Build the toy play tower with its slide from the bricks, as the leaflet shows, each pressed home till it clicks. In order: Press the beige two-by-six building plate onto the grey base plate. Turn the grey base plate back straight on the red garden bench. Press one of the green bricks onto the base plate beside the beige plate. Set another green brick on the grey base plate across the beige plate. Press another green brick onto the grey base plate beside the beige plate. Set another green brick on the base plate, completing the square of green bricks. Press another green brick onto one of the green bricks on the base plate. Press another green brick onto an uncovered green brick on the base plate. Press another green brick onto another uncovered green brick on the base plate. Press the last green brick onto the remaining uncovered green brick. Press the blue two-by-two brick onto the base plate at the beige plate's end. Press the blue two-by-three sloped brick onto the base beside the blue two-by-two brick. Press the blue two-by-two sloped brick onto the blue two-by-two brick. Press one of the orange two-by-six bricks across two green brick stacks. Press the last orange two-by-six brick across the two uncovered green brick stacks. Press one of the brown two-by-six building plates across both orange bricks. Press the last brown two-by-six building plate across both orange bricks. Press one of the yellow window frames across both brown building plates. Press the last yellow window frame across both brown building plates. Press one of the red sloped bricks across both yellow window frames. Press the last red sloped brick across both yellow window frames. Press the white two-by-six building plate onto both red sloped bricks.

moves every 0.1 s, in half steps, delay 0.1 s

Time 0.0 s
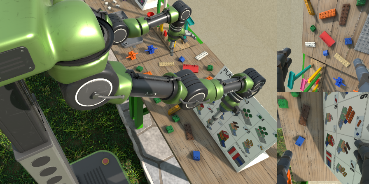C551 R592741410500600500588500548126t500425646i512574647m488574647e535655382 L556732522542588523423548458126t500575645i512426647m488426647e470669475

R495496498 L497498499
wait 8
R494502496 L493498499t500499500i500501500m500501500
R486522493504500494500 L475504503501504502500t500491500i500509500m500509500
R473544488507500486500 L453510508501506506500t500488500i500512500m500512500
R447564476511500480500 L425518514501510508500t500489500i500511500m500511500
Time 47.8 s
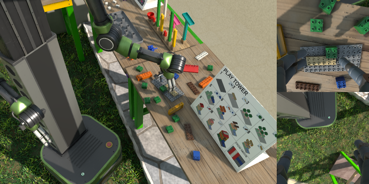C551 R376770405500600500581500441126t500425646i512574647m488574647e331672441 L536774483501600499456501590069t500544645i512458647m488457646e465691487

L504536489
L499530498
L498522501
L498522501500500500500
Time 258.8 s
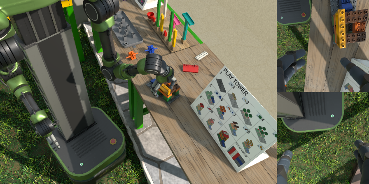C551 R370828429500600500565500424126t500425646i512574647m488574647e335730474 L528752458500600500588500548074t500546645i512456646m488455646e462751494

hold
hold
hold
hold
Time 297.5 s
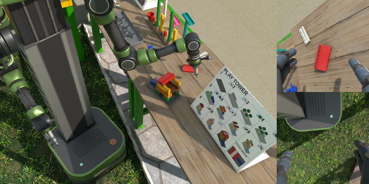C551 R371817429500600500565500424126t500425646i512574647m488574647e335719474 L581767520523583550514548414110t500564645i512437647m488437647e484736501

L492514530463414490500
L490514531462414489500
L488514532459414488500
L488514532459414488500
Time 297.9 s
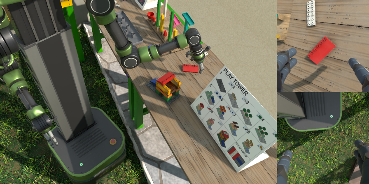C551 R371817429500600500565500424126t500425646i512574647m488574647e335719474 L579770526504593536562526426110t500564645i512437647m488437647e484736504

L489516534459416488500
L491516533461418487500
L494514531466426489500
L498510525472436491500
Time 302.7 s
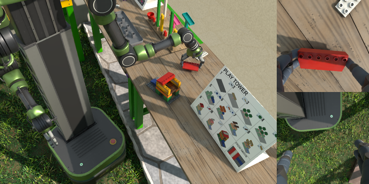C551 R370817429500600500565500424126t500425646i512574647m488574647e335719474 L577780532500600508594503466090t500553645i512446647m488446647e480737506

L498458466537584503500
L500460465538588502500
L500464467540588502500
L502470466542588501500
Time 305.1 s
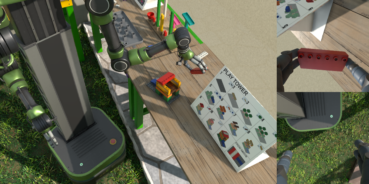C551 R370817429500600500565500424126t500425646i512574647m488574647e335719474 L577756498558573463464564568090t500553645i512446647m488446647e472739500

L463478462539590504500
L460480461541590508500
L459480462543588512500
L454480462545586517500
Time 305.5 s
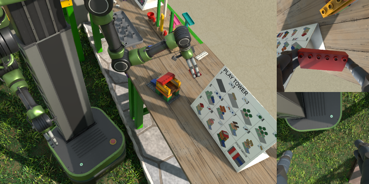C551 R370817429500600500565500424126t500425646i512574647m488574647e335719474 L570752491532584456509543590090t500553645i512446647m488446647e475738499

L447478460547584521500
L435480459550582523500
L424486458552578523500
L415502464547564512500
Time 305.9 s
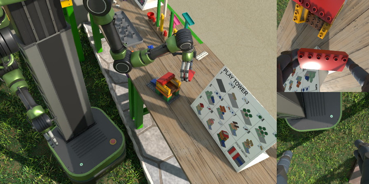C551 R371817429500600500565500424126t500425646i512574647m488574647e335719474 L559749484501597476552520583090t500553645i512446647m488446647e477738495

L413518473538548501500
L425524485525532491500
L443520495513520490500
L467512500
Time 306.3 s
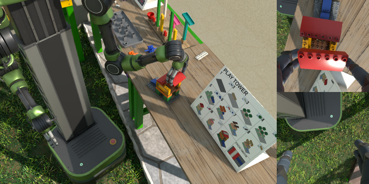C551 R370817429500600500565500424126t500425646i512574647m488574647e335719474 L544752480498600499574502567090t500553645i512446647m488446647e462740497

hold
hold
L502502499500500500500
L500500500
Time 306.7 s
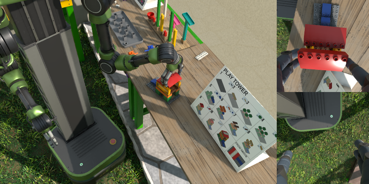C551 R370817429500600500565500424126t500425646i512574647m488574647e335719474 L542753480500600500575500566090t500553645i512446647m488446647e459740497

L498502501
L499518503
L500534504
L499534503500498500500
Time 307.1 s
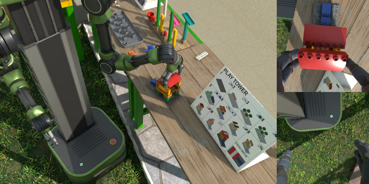C551 R370817429500600500565500424126t500425646i512574647m488574647e335719474 L542755480500600500575500566090t500553645i512446647m488446647e458740498

L499522503
L498512501
L498508501
L498506501
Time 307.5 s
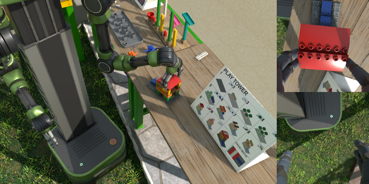C551 R370817429500600500565500424126t500425646i512574647m488574647e335719474 L542759481500600500575500566090t500553645i512446647m488446647e456740499

L498506501
L498512501
L498518501
L498520501
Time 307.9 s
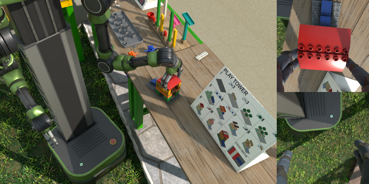C551 R370817429500600500565500424126t500425646i512574647m488574647e335719474 L542760481500600500575500566090t500553645i512446647m488446647e456740499

L498516501
L498510501t500479500i500517500m500517500
L498506501
Lt500480500i500516500m500516500
hold
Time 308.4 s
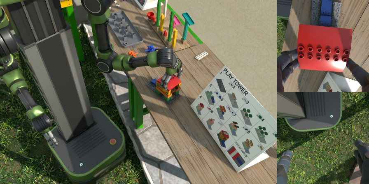C551 R370817429500600500565500424126t500425646i512574647m488574647e335719474 L542761481500600500575500566090t500553645i512446646m488446646e456740499

Lt500481500m500516500
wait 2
L498504501t500491501i500508501m500508501
L500500500t500499500i500500501m500500501
L500496500t500501500i500498500m500498500
L500488500500500500500t500502500i500498500m500498500
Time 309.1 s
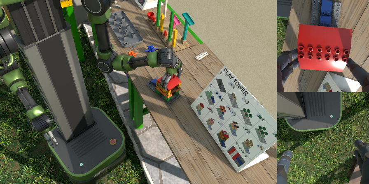C551 R370817429500600500565500424126t500425646i512574647m488574647e335719474 L542761481500600500575500566093t500555645i512445647m488445647e456740499

L498470501t500503500i500497500m500497500
L497456497499502498500t500506500i500496500m500496500
L484458490500508500500t500504500i500497500m500497500
L469472481500518500500i500499500m500499500
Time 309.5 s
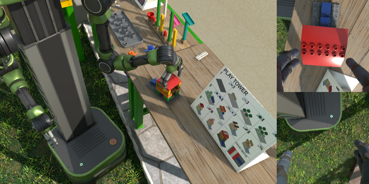C551 R370817429500600500565500424126t500425646i512574647m488574647e335719474 L541754480500600500576500565102t500560645i512441647m488441647e458740498

L451488469500530500500
L439500462500538500500
L448510467500532500500
L465520476500522500500t500500501
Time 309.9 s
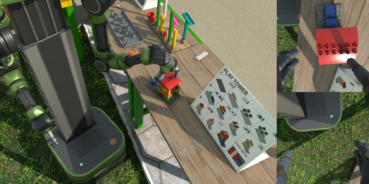C551 R370817429500600500565500424126t500425646i512574647m488574647e335719474 L531754475501600500587500549102t500560645i512441647m488441647e450740502

L483528488
L492532497
L498530501
L496530502t500499500
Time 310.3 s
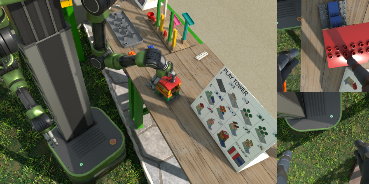C551 R370817429500600500565500424126t500425646i512574647m488574647e335719474 L529757473502600500590498544103t500561645i512441647m488441647e446739505

L497534503500500504500t500498500
L497538503t500496501
hold
L500528504t500492502
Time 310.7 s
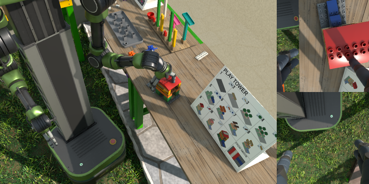C551 R370817428500600500565500424126t500425646i512574647m488574647e335719473 L529759472506600502590494543107t500565644i512441647m488441647e444739506

L508508503t500491503
L513484501t500490503
L513462499t500490503
L508448499t500492502
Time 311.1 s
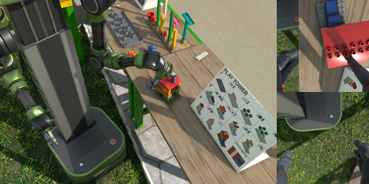C551 R370817429500600500565500424126t500425646i512574647m488574647e335719474 L531756473502600501590497544099t500557646i512441647m488441647e448740504

L502456499t500501500
L497476499t500504499
hold
Lt500503499
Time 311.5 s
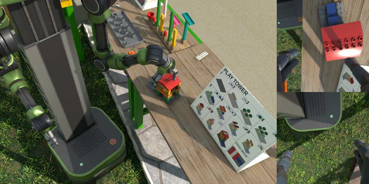C551 R370817429500600500565500424126t500425646i512574647m488574647e335719474 L531751472500600500590500544100t500558646i512441647m488441647e452740502

hold
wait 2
L500500500
hold
L501502502
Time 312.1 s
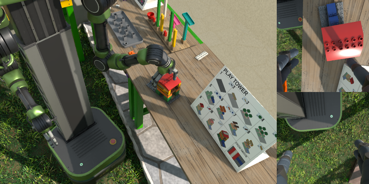C551 R370817429500600500565500424126t500425646i512574647m488574647e335719474 L531751472500600500590500544102t500560645i512441647m488441647e452740501

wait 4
Lt500502500i500498500m500498500
Lt500507501i500493501m500493501
Lt500512500i500488500m500488500
Lt500511500i500488500m500488500
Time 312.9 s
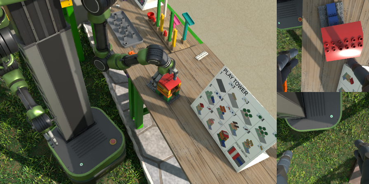C551 R370817429500600500565500424126t500425646i512574647m488574647e335719474 L531751472500600500590500544111t500564646i512436647m488436647e452740501

Lt500508499
hold
Lt500502500
hold
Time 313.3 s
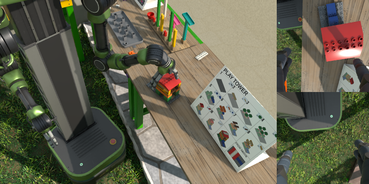C551 R370817429500600500565500424126t500425646i512574647m488574647e335719474 L531751472500600500590500544126t500575645i512426647m488426647e452740501

L501498502500498500500t500495501i500504500m500504500
L506494508499486498500t500488500i500512500m500512500
L515492519498468495500t500488500
L524492533495450489500t500490499i500510499m500510499
L531494543493434484500t500489499i500510499m500510499
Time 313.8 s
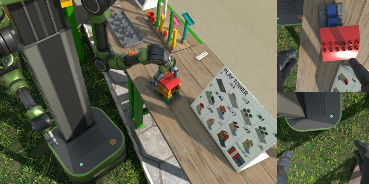C551 R370817429500600500565500424126t500425646i512574647m488574647e335719474 L534750475503600499581498559106t500562646i512439647m488439647e453740500

L535496552488424473500t500489500i500511500m500511500
L535498554483420462500t500499500i500501500m500501500
L534500555478422451500t500490501i500508501m500508501
L533500553474426444500t500496500i500503500m500503500
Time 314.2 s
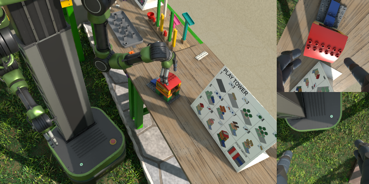C551 R370817429500600500565500424126t500425646i512574647m488574647e335719474 L541750485526596495543493590090t500554646i512446647m488446647e450740501

L531502554472428443500i500504500m500504500
L533502553467428447500t500496500i500503500m500503500
L538502555462424454500t500484499i500512500m500512500
L542502560456422461500t500497500i500502500m500502500
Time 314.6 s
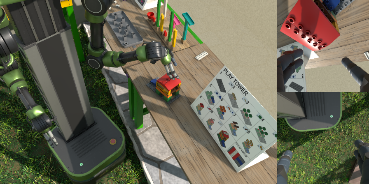C551 R370817429500600500565500424126t500425646i512574647m488574647e335719474 L548750495558581496498507600074t500544646i512453647m488453647e441739504

L547502564453422469500t500505500
L549502565448422473500t500509500
L549506565444422479500
L549510565442424482500
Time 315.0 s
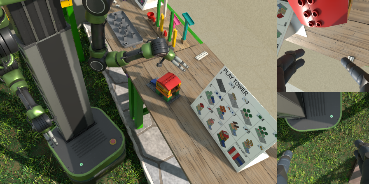C551 R370817429500600500565500424126t500425646i512574647m488574647e335719474 L557750506572570504456541580078t500548646i512453647m488453647e447740500

L549514565441424485500i500499500m500499500
L548518566440426488500
L548522566438426489500
L548524566435428488500
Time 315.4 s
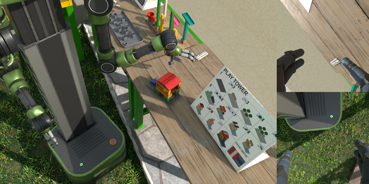C551 R370817429500600500565500424126t500425646i512574647m488574647e335719474 L566754518573567512433568531079t500549646i512453647m488453647e459740499

L549526564434428486500
L547526564436428485500
L547526564436428485500
L547524564435428488500
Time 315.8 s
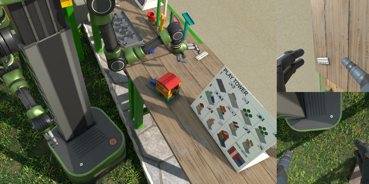C551 R370817429500600500565500424126t500425646i512574647m488574647e335719474 L576759530572567519439574471079t500549646i512453647m488453647e469739503

L546524563434428490500
L548524562435428492500
L546524563437428498500
L545522561436428505500
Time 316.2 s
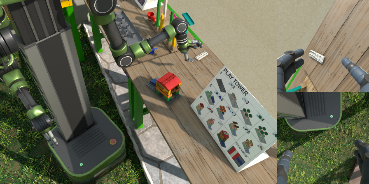C551 R370817429500600500565500424126t500425646i512574647m488574647e335719474 L584764542565572522467553422079t500549646i512453647m488453647e478737509

L543518555440432523500
L539514548443436539500
L538512544448438550500
L536514545452436555500
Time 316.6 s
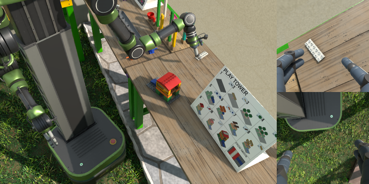C551 R370817429500600500565500424126t500425646i512574647m488574647e335719474 L592768551540590515498517402079t500549646i512452647m488453647e495729520

L538516546457430550500
L537520547465424544500
L532524542475426533500
L525528537484434523500
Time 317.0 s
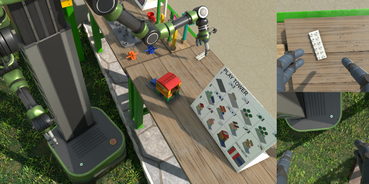C551 R371817429500600500565500424126t500425646i512574647m488574647e335719474 L598772559507600503540500408079t500549646i512452647m488452647e512715531

L518528525491450513500
L511526515495464509500
L505518506499480503500
hold
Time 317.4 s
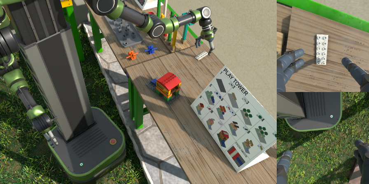C551 R371817429500600500565500424126t500425646i512574647m488574647e335719474 L601777563500600499562500422079t500549646i512452647m488453647e516709534

L497502499502498499500
hold
hold
hold
hold
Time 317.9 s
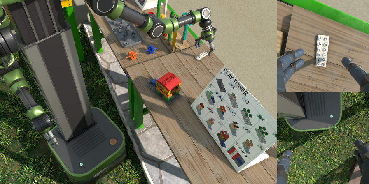C551 R371817429500600500565500424126t500425646i512574647m488574647e335719474 L601777563500600500563500422079t500549646i512452647m488452647e516710534

hold
L497496499
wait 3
L495528498t500496500i500503500m500503500
L492556497t500488489i500511489m500511489
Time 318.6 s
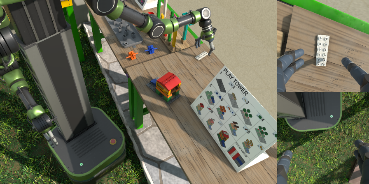C551 R371817429500600500565500424126t500425646i512574647m488574647e335719474 L601777563500600500563500422079t500549646i512453647m488453647e516710534

L493568499t500488488i500511489m500511489
L496558500t500488486i500512486m500512486
L497538499t500489491i500511491m500511491
L497522499t500489496i500511495m500511495
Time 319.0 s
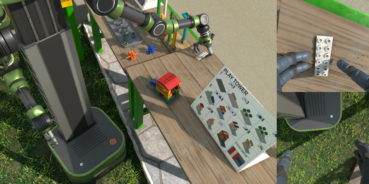C551 R371817429500600500565500424126t500425646i512574647m488574647e335719474 L600789563500600500563500422046t500532631i512469632m488469632e518707535

Lt500490498i500509498m500509498
Lt500487500i500513500m500513500
Lt500488500i500512500m500512500
Lt500494500i500506500m500505500
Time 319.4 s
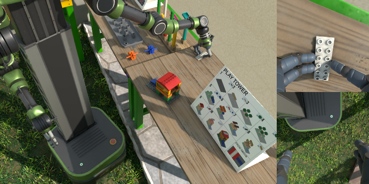C551 R371817429500600500565500424126t500425646i512574647m488574647e335719474 L600791563500600500563500422021t500519630i512481632m488481632e518707535

Lt500498498i500502498m500502498
Lt500494495i500504496m500505496
L499500498t500490493i500507495m500507495
Lm500507496
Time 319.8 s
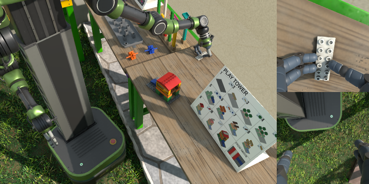C551 R371817429500600500565500424126t500425646i512574647m488574647e335719474 L600791563500600500563500422021t500519629i512481631m488481631e518706535

Li500508496m500508496
hold
hold
L497492499
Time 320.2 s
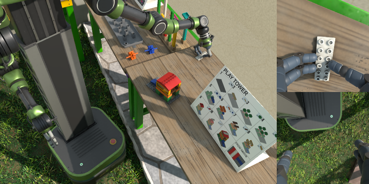C551 R371817429500600500565500424126t500425646i512574647m488574647e335719474 L600791563500600500563500422021t500519629i512481631m488481631e518706535

L497486499
L497478499
L497468499
L497454497
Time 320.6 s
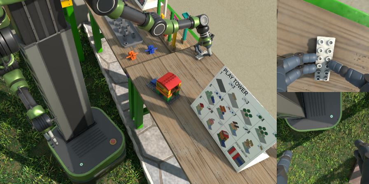C551 R371817429500600500565500424126t500425646i512574647m488574647e335719474 L600787563500600500563500422021t500519629i512481631m488481631e517708534

L494440492
L479428472
L459424448
L437428419
